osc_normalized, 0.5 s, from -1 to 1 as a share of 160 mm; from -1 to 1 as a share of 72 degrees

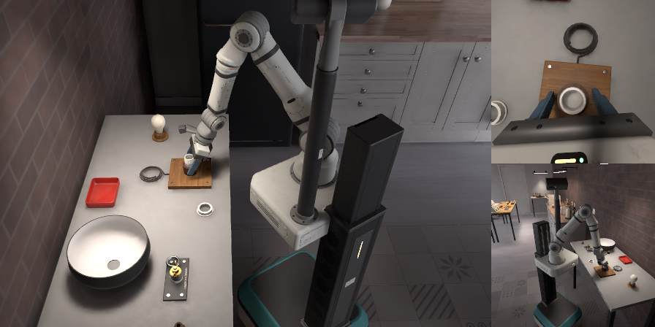R 399 314 52, 15 42 -90, 94 -34 0, 72. Base. Camera -765 840 1191, 62 -42 -67, -54 -84 2

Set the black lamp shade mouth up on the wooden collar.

[-0.042, -0.065, 0.173, 0.000, 0.001, 0.013, -0.31, 0.000, 0.000, 0.000]
